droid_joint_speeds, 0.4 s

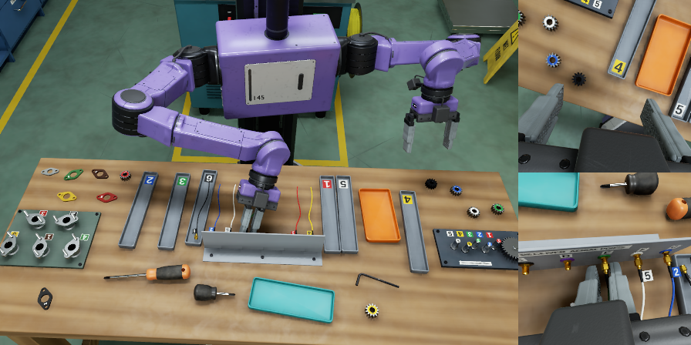R joints 108 33 74 113 -82 -113 119, 546 -137 37, 59 -33 -74, -15 -94 31, 15. L joints 104 86 108 128 -42 -122 84, 419 331 154, 37 0 -93, 0 -100 0, 94. Torso joints 565. Base. Camera 1093 -172 950, -62 7 -78, 12 99 0

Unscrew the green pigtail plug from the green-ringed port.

[-0.73, 1.09, 0.36, 0.42, -1.30, 2.31, 0.03, 0.84, -0.01, 0.00, 0.00, 0.00, 0.00, 0.01, 0.00, 0.00, 0.001, 0.000, 0.000, 0.000]
